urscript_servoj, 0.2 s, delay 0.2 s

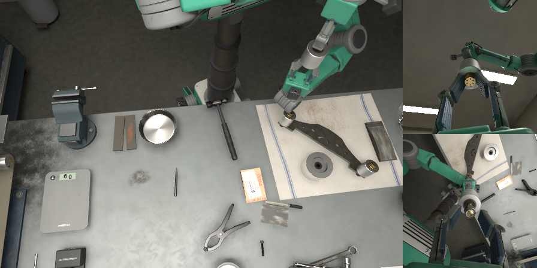R joints 129 12 88 84 128 96 41, 424 -11 520, 1 6 -100, 55 -84 -4, 35. L joints 50 11 101 90 50 -85 -29, 423 -2 413, 0 -6 100, -71 -70 -4, 19. Torso joints 486. Base. Camera 685 -434 1010, -31 14 -94, 41 91 0
servoj([2.2552, 0.2067, 1.5280, 1.4637, 2.2308, 1.6730, 0.7192]) # right
rq_move(179) # right
servoj([0.8773, 0.1958, 1.7675, 1.5707, 0.8716, -1.4811, -0.5020]) # left
rq_move(212) # left
set_torso([0.486])
set_base([0.000, 0.000, 0.0000])

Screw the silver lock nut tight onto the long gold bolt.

servoj([2.1496, 0.1998, 1.6695, 1.4580, 2.1269, 1.7683, -0.1083]) # right
servoj([0.9937, 0.2145, 1.6270, 1.5759, 0.9864, -1.5764, 0.3117]) # left
rq_move(254) # left
set_base([0.000, 0.000, 0.0001])
